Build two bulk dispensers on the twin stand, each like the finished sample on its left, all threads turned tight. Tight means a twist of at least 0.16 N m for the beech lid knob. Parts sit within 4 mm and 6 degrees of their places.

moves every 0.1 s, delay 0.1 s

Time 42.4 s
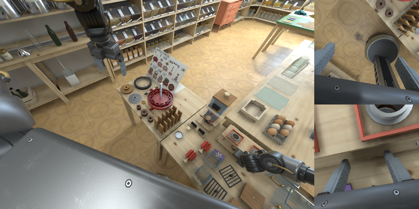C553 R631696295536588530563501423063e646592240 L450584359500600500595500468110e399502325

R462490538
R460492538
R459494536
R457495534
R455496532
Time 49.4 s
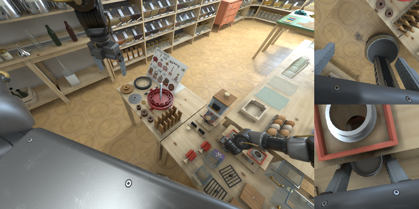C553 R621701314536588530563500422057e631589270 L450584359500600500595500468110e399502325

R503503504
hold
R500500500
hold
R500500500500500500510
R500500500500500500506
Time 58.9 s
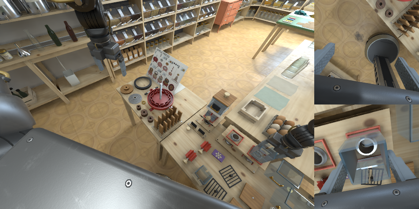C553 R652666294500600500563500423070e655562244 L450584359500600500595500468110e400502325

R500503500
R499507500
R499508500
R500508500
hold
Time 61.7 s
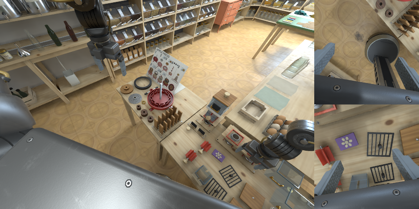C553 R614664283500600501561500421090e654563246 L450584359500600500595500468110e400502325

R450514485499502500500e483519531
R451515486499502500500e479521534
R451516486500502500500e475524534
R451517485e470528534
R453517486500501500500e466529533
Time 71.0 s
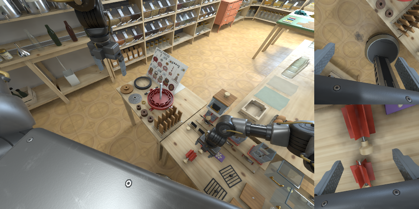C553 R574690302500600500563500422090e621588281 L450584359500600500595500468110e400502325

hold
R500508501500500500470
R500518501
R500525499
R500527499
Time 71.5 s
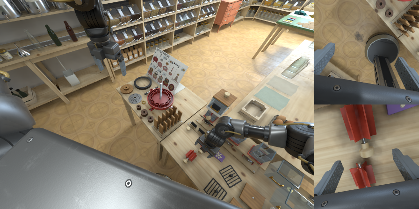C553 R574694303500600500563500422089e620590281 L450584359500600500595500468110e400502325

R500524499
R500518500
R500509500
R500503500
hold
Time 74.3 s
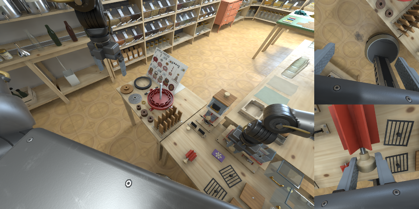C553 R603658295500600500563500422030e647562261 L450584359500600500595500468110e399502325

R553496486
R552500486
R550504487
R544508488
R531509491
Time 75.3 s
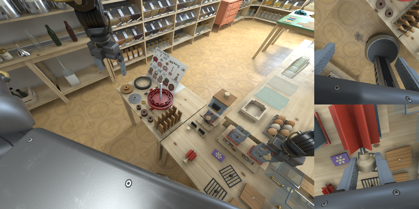C553 R641659285500600500563500422030e657559235 L450584359500600500595500468110e400502325

R500506500
R500512500
R500516500e498505506
R500517500
R500518500
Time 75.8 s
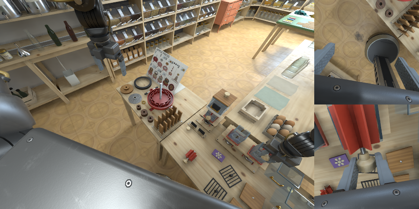C553 R640664285500600500563500422030e657561237 L450584359500600500595500468110e399502325

R500518499
R500517500
R500517500
R500516500
R499514499
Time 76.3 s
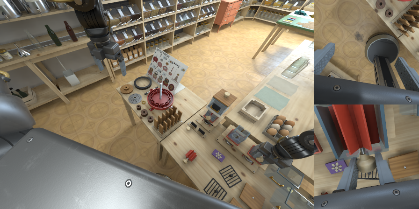C553 R641673285500600500563500422030e655566240 L450584359500600500595500468110e399502325

R500507500
hold
hold
hold
R500500500500500500536
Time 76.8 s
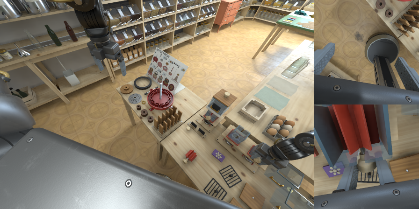C553 R641677285500600500563500422030e655568240 L450584359500600500595500468110e400502325

hold
hold
hold
hold
hold
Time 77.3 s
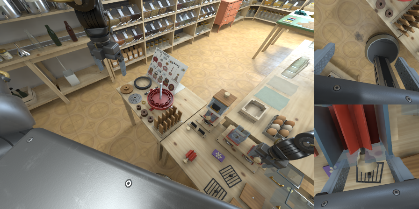C553 R641677285500600500563500422066e655568240 L450584359500600500595500468110e400502325

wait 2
R500493500
R500485500
R499480500
R497479499
R486481500
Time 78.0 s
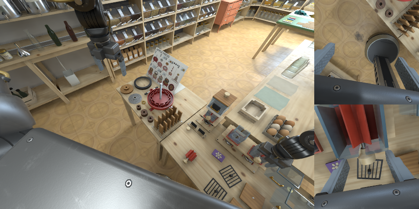C553 R640671285500600500563500422066e656565239 L450584359500600500595500468110e399502325

R474486501
R461494502e496499515
R451500502e492504524
R447505502e489510528
R447508502e487513530
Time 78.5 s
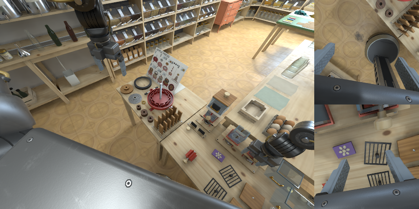C553 R622667286500600500563500422066e654564244 L450584359500600500595500468110e400502325

R448511501e483516533
R448512501e479519535
R449513501e476519536
R449513502
R449514502500499500500
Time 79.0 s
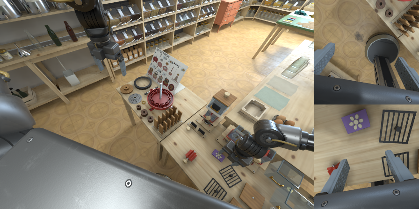C553 R594673286500600500563500422066e644573262 L450584359500600500595500468110e399502325

R449515501
R450515501
R450516501
R450517501
R451517502e455521524
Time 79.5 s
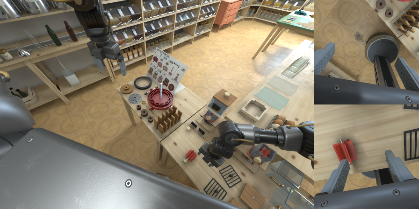C553 R567681287500600500564500423066e624585279 L450584359500600500595500468110e400502325

R456516502e458518519
R462515501e464516513
R473513500
R484510500
R493505500
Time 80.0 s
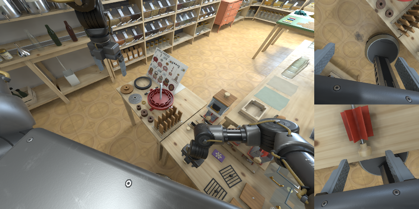C553 R547690287500600500564500423066e604595288 L450584359500600500595500468110e400502325

hold
R500500500
hold
R500501500500500500494
R500508500
R500517500
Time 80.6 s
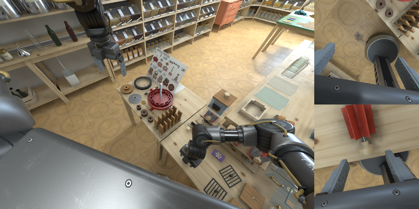C553 R546691287500600500564500423063e602597288 L450584359500600500595500468110e400502325

R500525500
R500528500
R500524500501500500500
R500518500
R500510499
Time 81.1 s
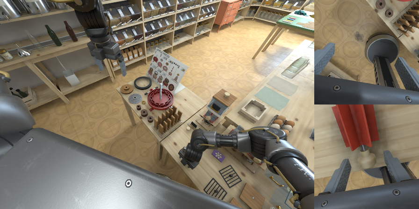C553 R546704287500600500564500423060e600604284 L450584359500600500595500468110e400502325

hold
hold
hold
R500500500500500500461
hold
hold
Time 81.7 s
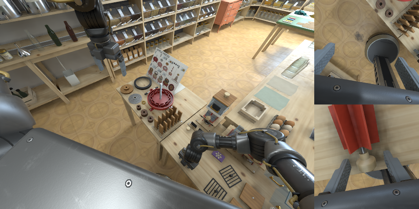C553 R546705287500600500564500423054e600605283 L450584359500600500595500468110e400502325

hold
hold
hold
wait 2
R501491501
R504481502
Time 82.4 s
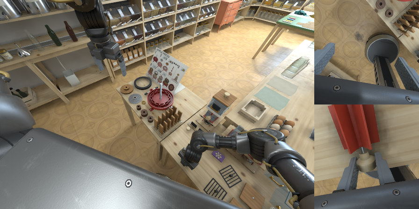C553 R546705287500600500564500423030e600605283 L450584359500600500595500468110e400502325

R514469505e516478508
R524462507e525470507
R533460511e532465503
R538462512e535465498
R540464512e535465494
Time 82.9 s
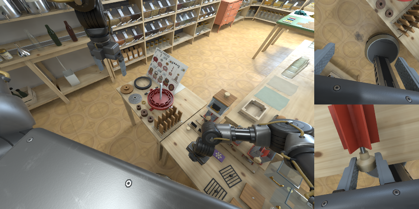C553 R557687291500600501564501423030e610593286 L450584359500600500595500468110e400502325

R542465513
R542467514
R543469514
R545469515
R545471515
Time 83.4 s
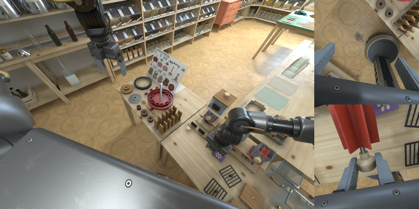C553 R580669299500600500564500423030e629575280 L450584359500600500595500468110e400502325

R546473515
R547475516
R548478516
R548483516e514481484
R544493515e510489487
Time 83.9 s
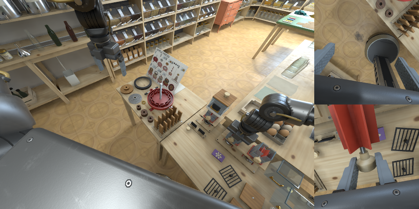C553 R605656307500600500564500423030e642562269 L450584359500600500595500468110e399502325

R537504512e505497493
R523512507
R510514504
R503509501
hold
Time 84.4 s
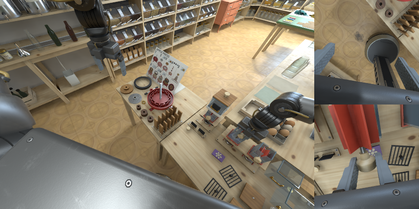C553 R618659312500600500564500423030e644560265 L450583359500600500595500468110e399502325

R499500499
hold
hold
hold
R500506500500501500500
R500513500
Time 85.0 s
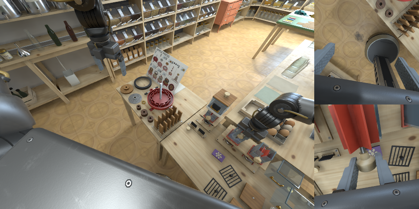C553 R618659312500600500564500423030e644560265 L450583359500600500595500468110e399502325

R500516500
R500517500
R500518500
R500518500
R499518500
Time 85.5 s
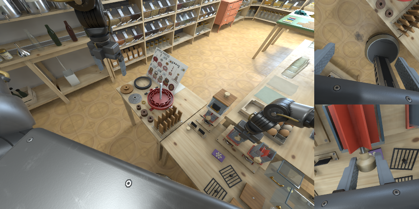C553 R618667312500600500563500422030e643566266 L450583359500600500595500468110e400502325

R500517500
R500516499
R500513499
R500508500
hold
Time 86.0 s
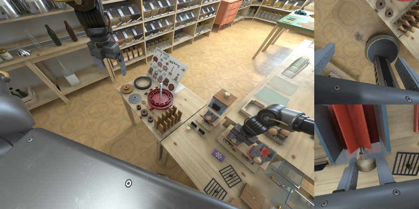C553 R618676312500600500563500422030e641572267 L450584359500600500595500468110e400502325

hold
hold
R500500499500500500540
R500500499500500500540
R500500500500500500540
R500500500500500500540
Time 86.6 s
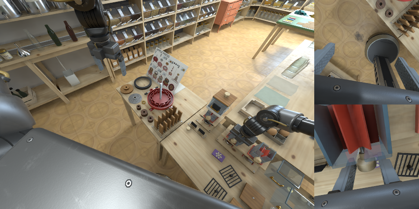C553 R618677312500600500563500422047e641572267 L450584359500600500595500468110e400502325

R500500500500500500540
R500499500500500500534
hold
hold
hold
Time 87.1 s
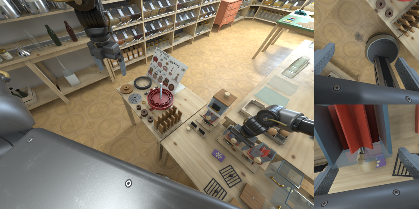C553 R618677312500600500563500422110e641572267 L450584359500600500595500468110e400502325

hold
R500493500
R500485500
R500479499
R500478496
R504482484
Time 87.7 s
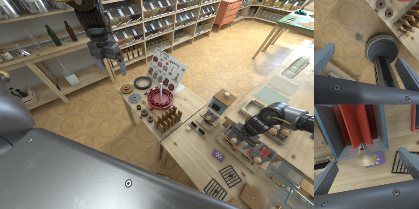C553 R618672312500600500563500422110e642569266 L450584359500600500595500468110e400502325

R509487470
R513495458e520491466
R515501451
R516506447
R516509447
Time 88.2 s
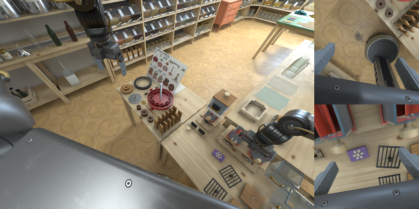C553 R624667295500600500563500422110e651564252 L450584359500600500595500468110e400502325

R515510448
R515511449
R515512449
R515513449
R515515449
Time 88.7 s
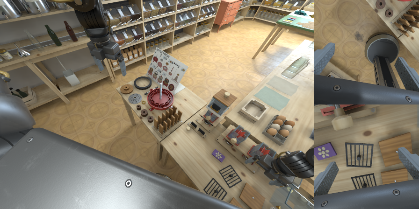C553 R632672267500600500563500422110e658565226 L450584359500600500595500468110e400502325

R515515449
R515515450
R515515450
R515516450
R515517451
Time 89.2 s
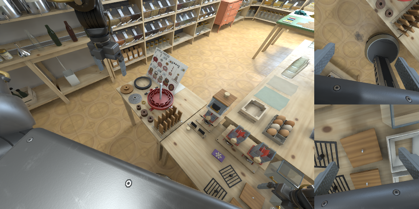C553 R640680240500600500563500422110e659564203 L450584359500600500595500468110e399502325

R513517455
R511516460
R508513472
R506509483
R503505493
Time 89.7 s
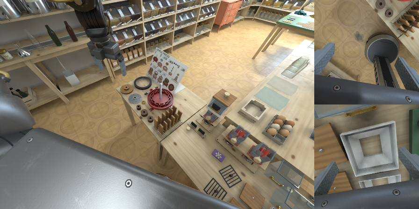C553 R647689218500600500563500422110e657562193 L450584359500600500595500468110e399502325

hold
hold
hold
R500505500
R499512500
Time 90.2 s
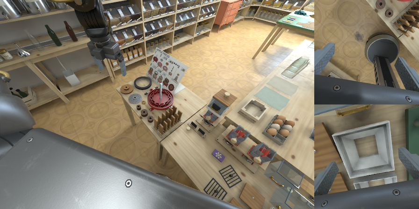C553 R648691216500600500563500422110e657563193 L450584359500600500595500468110e400502325

R499517500
R500519500
R500516501
R500511500
R500506500
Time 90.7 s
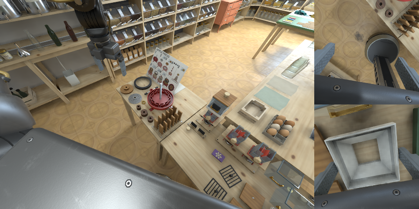C553 R648699216500600500563500422110e657569198 L450584359500600500595500468110e399502325

hold
hold
hold
R500500500500500500489
hold
hold
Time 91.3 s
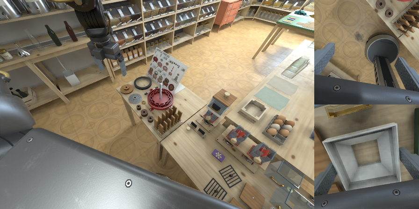C553 R648700216500600500563500422108e657570199 L450584359500600500595500468110e400502325

hold
hold
R499500500500500500495
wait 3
R500491500
R500481501
R501468503
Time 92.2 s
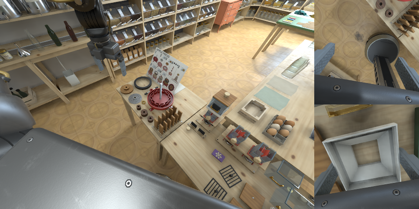C553 R648699216500600500563500422104e657569198 L450584359500600500595500468110e399502325

R501458507
R501452514
R500453521
R501456528
R503460534
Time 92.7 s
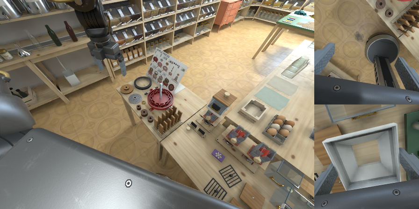C553 R648677222500600501563500422104e656556187 L450584359500600500595500468110e400502325

R503466539
R503469543
R503473547
R503477549
R503481550
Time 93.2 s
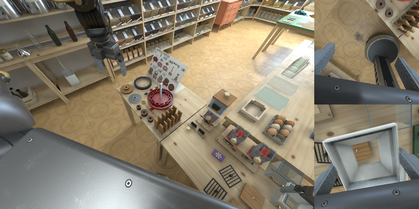C553 R649659243500600500563500422104e657556193 L450584359500600500595500468110e399502325

R503484550
R503488551
R503491552
R503494553e499504550
R503497551e496503549
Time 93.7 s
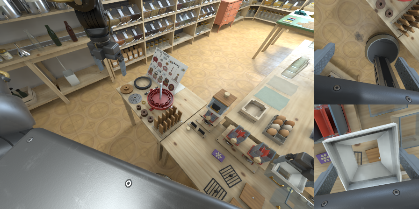C553 R651651270499600500563500422104e660560215 L450584359500600500595500468110e399502325

R503501548e494504546
R502506540e493505538
R502508528
R501508515
R500505505
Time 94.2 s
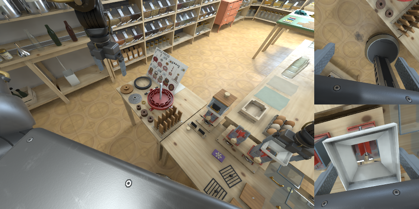C553 R652652293500600500563500422104e657562237 L450584358500600500595500468110e400502325

hold
R500500499
hold
hold
R500504500
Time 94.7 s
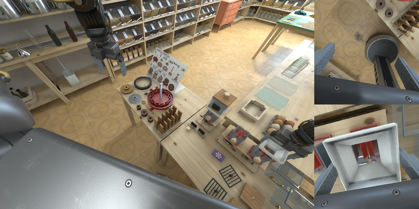C553 R652654295500600500563500422104e656563239 L450584359500600500595500468110e399502325

R500508500
R500510500
R500509500
R500505500
hold
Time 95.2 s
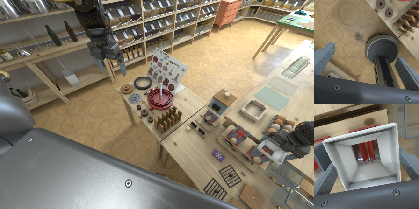C553 R652658295500600500563500422104e655565239 L450584359500600500595500468110e399502325

hold
R499500500500500500510
hold
hold
hold
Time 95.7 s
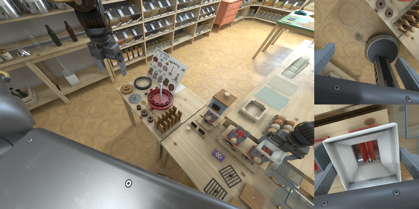C553 R652659295500600500563500422110e655565240 L450584359500600500595500468110e400502325

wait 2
R500492500
R500484499
R499478496
R497476490e505483489
R493483475e507482475
